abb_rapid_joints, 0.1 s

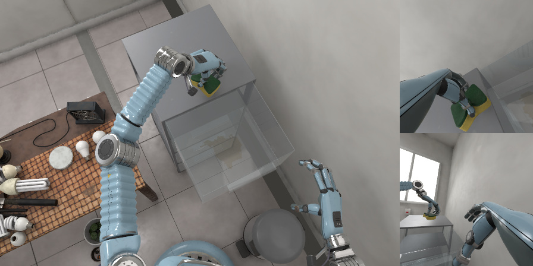R joints 9 34 29 143 68 -64 27, 465 -184 1001, 27 63 -73, 89 12 43, 108, tips 16 23 126, 25 155 127, 7 155 127, -11 156 122, -28 156 103. L joints 82 48 -37 57 76 -74 -13, 737 184 957, -15 9 -98, -83 53 18, 42, tips 16 -56 128, 25 -116 128, 6 -114 128, -11 -110 123, -28 -111 106. Torso joints 287. Camera 229 39 1899, 31 11 -94, 32 -95 0
T_ROB_R: MoveAbsJ [8.6,33.7,29.4,143.0,68.1,-64.2,26.8], vmax, fine, tool0;
T_ROB_R: g_MoveTo 108.0;
T_ROB_R: Set_thumb [16.1,22.8,126.3];
T_ROB_R: Set_index [24.9,155.3,127.3];
T_ROB_R: Set_middle [6.5,155.1,127.3];
T_ROB_R: Set_ring [-11.4,155.8,122.5];
T_ROB_R: Set_little [-28.0,155.9,103.0];
T_ROB_L: MoveAbsJ [82.1,48.1,-36.6,56.9,76.4,-73.6,-13.3], vmax, fine, tool0;
T_ROB_L: g_MoveTo 42.4;
T_ROB_L: Set_thumb [16.4,-56.1,127.7];
T_ROB_L: Set_index [24.8,-115.9,127.8];
T_ROB_L: Set_middle [6.3,-114.2,127.5];
T_ROB_L: Set_ring [-11.1,-110.2,122.7];
T_ROB_L: Set_little [-28.0,-111.5,106.0];
Set_torso [287.3];

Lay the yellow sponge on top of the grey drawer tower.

T_ROB_R: MoveAbsJ [-0.5,30.3,26.3,142.7,71.5,-57.8,8.5], vmax, fine, tool0;
T_ROB_L: MoveAbsJ [82.6,47.3,-36.2,50.2,76.3,-71.9,-18.1], vmax, fine, tool0;
T_ROB_L: g_MoveTo 27.6;
T_ROB_L: Set_thumb [16.4,-59.4,127.4];
T_ROB_L: Set_index [24.3,-112.9,127.1];
T_ROB_L: Set_middle [6.3,-113.1,126.9];
T_ROB_L: Set_ring [-11.1,-109.9,122.4];
T_ROB_L: Set_little [-27.9,-112.2,106.0];
